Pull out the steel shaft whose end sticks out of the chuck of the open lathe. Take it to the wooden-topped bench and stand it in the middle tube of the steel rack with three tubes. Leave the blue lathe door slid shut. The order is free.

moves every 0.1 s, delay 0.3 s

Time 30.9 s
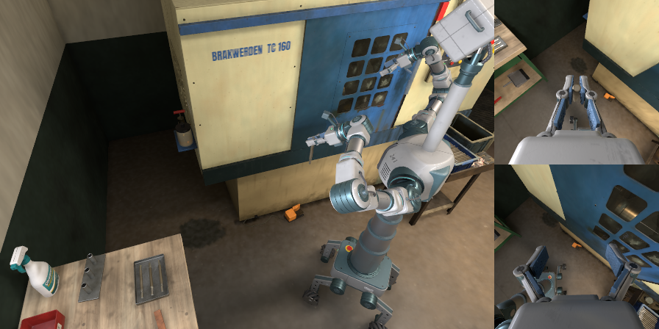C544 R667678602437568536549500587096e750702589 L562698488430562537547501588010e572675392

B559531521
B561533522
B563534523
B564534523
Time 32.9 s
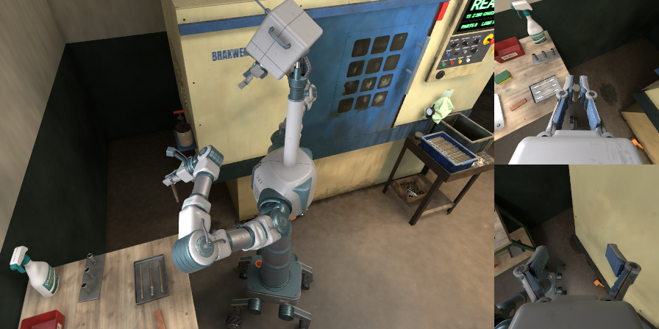C544 R486678575429569515520500598096e573703589 L421698434423562514518501598010e463675348

B513507505
B507504503
hold
hold
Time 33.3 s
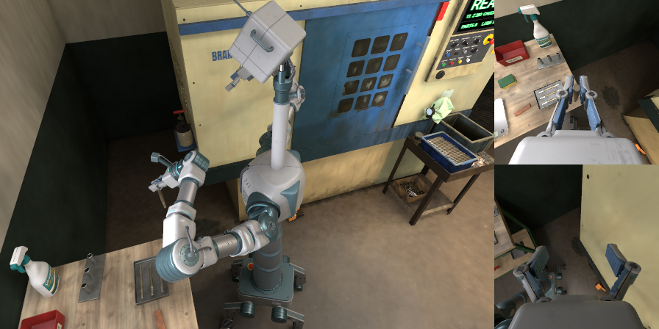C544 R473678570428569513518500598096e558703586 L411698428422562512516500599010e454675343

hold
hold
hold
hold
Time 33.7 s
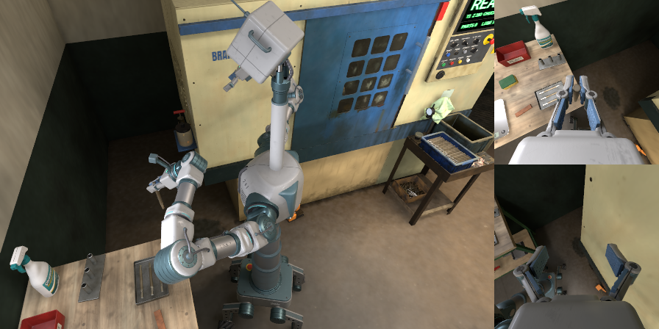C544 R472678569428569513517500598096e555703585 L411698427422562512515500599010e452675342

hold
hold
L490503495
L477509492500500499500
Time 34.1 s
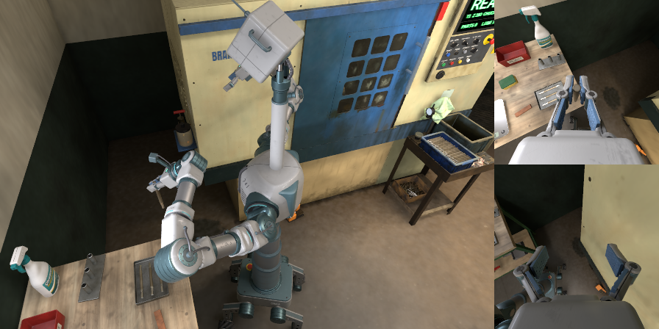C544 R472678570428569513517500598096e555703585 L410698428422562512515501599010e452675342

L466514488
L460517486501500499500
L458518484e495520492
L459519484e496517493
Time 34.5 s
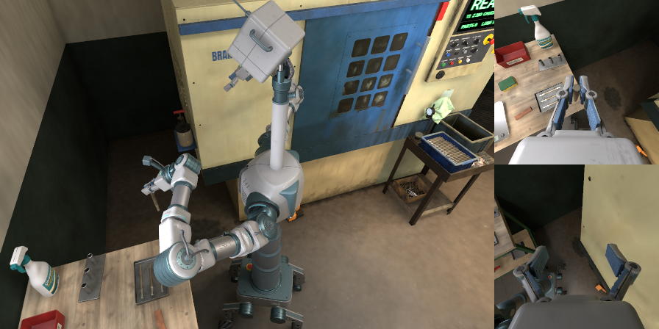C544 R472678570428568513517500598096e555703585 L404701426423563512515501599010e451678340

L459520484500501500500
L460520485
L460522484
L460523484
